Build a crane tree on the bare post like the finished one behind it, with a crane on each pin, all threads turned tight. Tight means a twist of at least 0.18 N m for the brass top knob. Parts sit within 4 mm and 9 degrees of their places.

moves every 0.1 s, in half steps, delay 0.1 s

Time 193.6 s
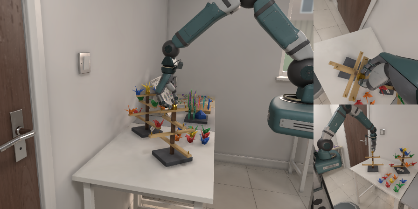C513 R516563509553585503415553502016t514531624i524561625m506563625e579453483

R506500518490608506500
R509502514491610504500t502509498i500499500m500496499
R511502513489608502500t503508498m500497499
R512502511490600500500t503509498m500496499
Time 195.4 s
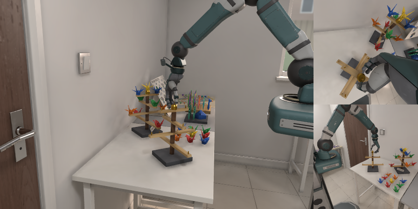C513 R517563511513583446472556578039t514519624i524573625m506574625e585450486

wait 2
R500498500
R500490500
R500474500
R500464498
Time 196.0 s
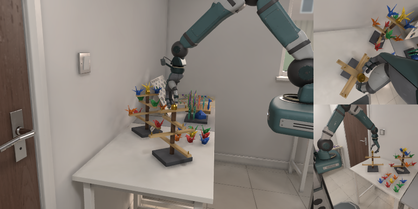C513 R517562511513583446472556578041t515518624i524575625m506575625e585450486

R497466497502500502500
R491476496505496507500
R485488493508492512500
R480498489509490516500
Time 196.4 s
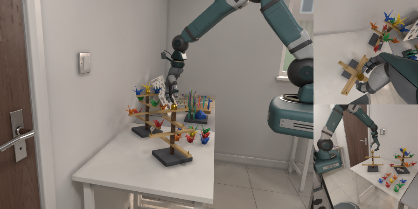C513 R516556511512583446471555578041t515518624i524575625m506575625e588447484

R478506487511490517500
R478510489511490517500
R478510489511490517500
R480512487509492516500
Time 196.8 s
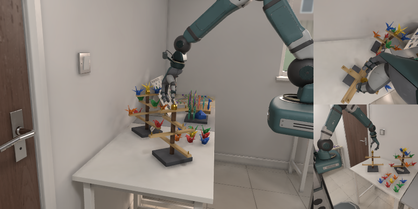C513 R512556509506588452459546579042t515518624i524575625m506575625e589446481

R487518487508494512500
R491524488504494509500
R496528489
R498528489
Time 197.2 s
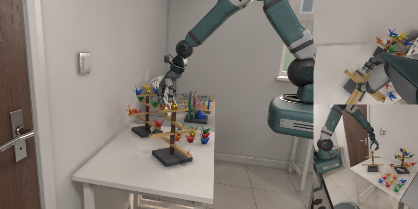C513 R508560507499591458450536579042t515518624i524575625m506575625e588446480

R500528490500498500500
R502526490
R504516491500498500500
R505506489
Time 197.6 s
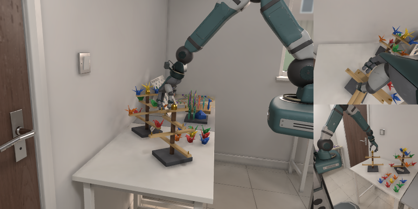C513 R508566505499591458448536578042t515518624i524575625m506575625e585448481

R505500489500498500500
R505500489500498500500
R507500487500498500500
R507500487500498500500
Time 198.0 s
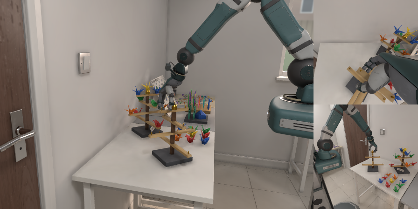C513 R509567502500591458447536577042t515518624i524575625m506575625e586448480

hold
Rm500499500
Ri500499501m500498500
hold
R501500496m500497500
Ri499498500
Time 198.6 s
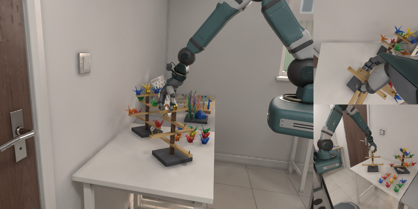C513 R510567501500591458447535577043t515518624i524576626m506577625e586447480

hold
Rm500496500
Ri500498499
R500502500
R499502504i500498499m500496499
R496502509500502500500
R493500513
R493498515500502500500i500501500
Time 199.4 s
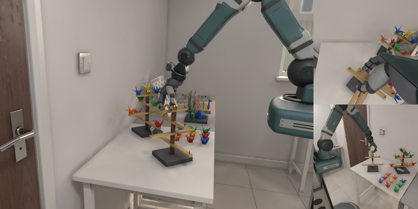C513 R509567502500591458447535577041t515518624i524574625m506574625e586448480

R495494513500502500500m500501500
R497486512500502500500m500502500
R499472512500504500500
R499466512
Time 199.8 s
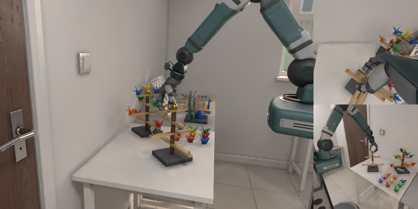C513 R508566504499591458448535578041t515518624i524575625m506574625e586448481

R500478508m500501500
R499494504
hold
hold
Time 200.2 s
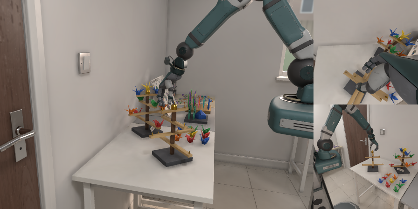C513 R508561506499591458449535579042t515518624i524575625m506575625e588447480

R502494498502494500500
R504488499506488501500
R507484497511474505500
R510486494519462506500
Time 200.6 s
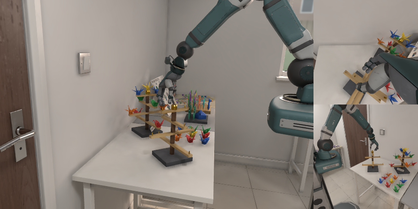C513 R508560506500592460446534577042t515518624i524575625m506575625e589446480

R512488491527450506500
R514490491531442507500
R517492489536440506500
R517494489536442506500
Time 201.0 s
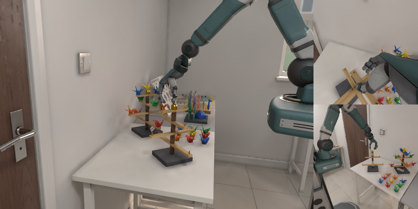C513 R511558506506597478421518559042t515518624i524575625m506575625e593443477

R517494489538444505500
R517496488538446505500
R517496488540446505500
R519496488544446504500
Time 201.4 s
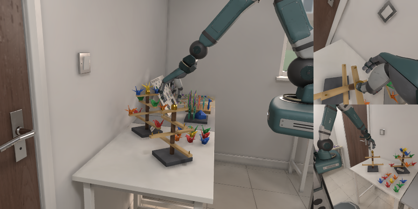C513 R514556505505600508403503524042t515518624i524575625m506575625e598440474

R518500492544448504500
R518504494542454503500
R512512501534466502500
R507520506524478501500
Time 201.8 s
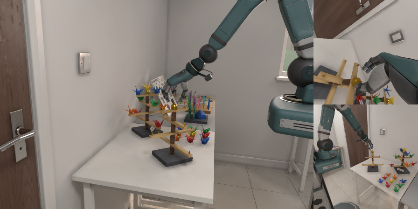C513 R518556504493592539401498487042t515518624i524575625m506575625e602439472

R501526513512490501500
R499530514506498499500
R496530516502502500500
R496528516500504500500
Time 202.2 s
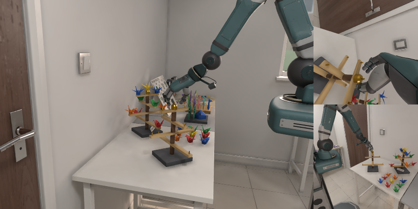C513 R518561506488587548403500477042t515518624i524575625m506575625e598440474

R498518510
R501506504
hold
hold
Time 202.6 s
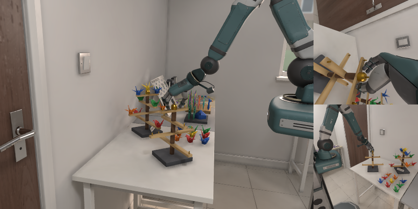C513 R518565508489587549402500479042t515518624i523575625m506575625e594442476

Rt500505500i500496500m500496500
hold
Rt500505500m500496500
Rt500504500i500496500m500496500
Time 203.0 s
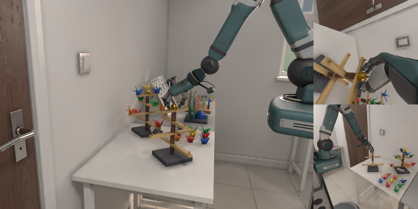C513 R518565508489587549402500479035t515522624i523572625m506572625e595442476

Rt500504500m500496500
Rt500504500i500497500m500496500
Rt500504500i500496500m500496500
Rt500504500m500496500
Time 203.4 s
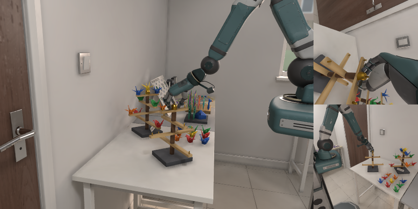C513 R518565509489587549402500479026t515526624i523568625m506567625e595442476

Rt500499500i500496500m500496500
Rt500501500i500501500m501500500
Rt501511497i500497499m500496498
Rt502521494i499493498m499492497
Rt502527490i499489496m499488495
Rt502525491
Rt502525491i498489497
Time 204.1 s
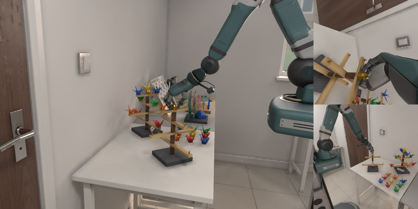C513 R518565509489587549402500479020t515529624i524564624m506564625e595442476

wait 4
R500504502
R498508502498502500500
R498508502490510498500
R497506503482516496500
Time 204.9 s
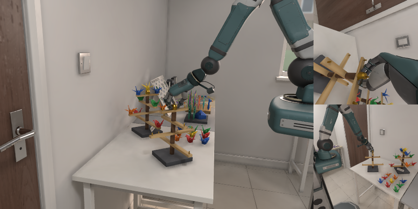C513 R518565508489587548402499480020t514529624i523564625m506564625e594442476

R497506505477524495500
R496504507474528496500
R496504507472532498500
R496504507471536500500
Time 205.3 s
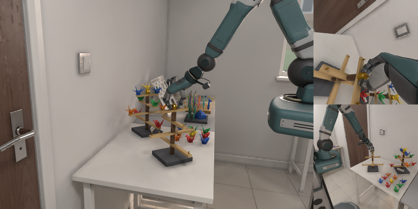C513 R518565509499594533400499497020t513529624i523563624m506564625e594442476

R498504508471536502500t506526491
R498504508472538504500
R498504508474538506500
R500504508474538506500
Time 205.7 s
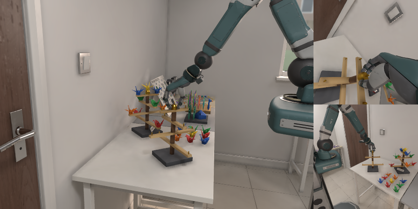C513 R518565509503599513403500523019t512529624i523563625m506564624e594443477

R501504506475538509500t508526491
R501504506477538511500
R503504507477538511500
R503504507476538513500
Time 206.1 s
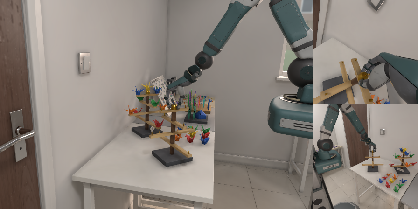C513 R518565509497600496412499548019t513529624i523564625m506564624e595443478

R503504505478538515500
R503504505478536517500
R503506505479536520500
R505506505479536522500t509526491
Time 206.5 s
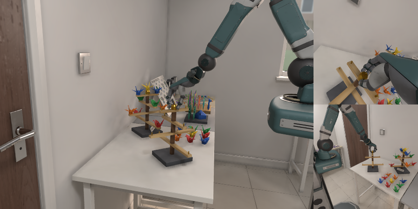C513 R518565509483597483428500569020t512529624i524564625m506564624e595443479

R505506503481534522500
R503506503483532523500
R503506503485526521500
R502506502488520518500
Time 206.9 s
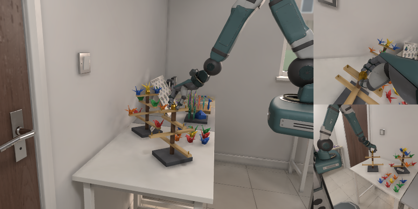C513 R518565509463590476445500584019t512530624i524565625m506564624e595443480

R500504502493512511500t511525491i498488496
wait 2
Rt509519494i498490497m499491497
Rt503506499i499497499m500497499
Rt500499500i500501500m500501500
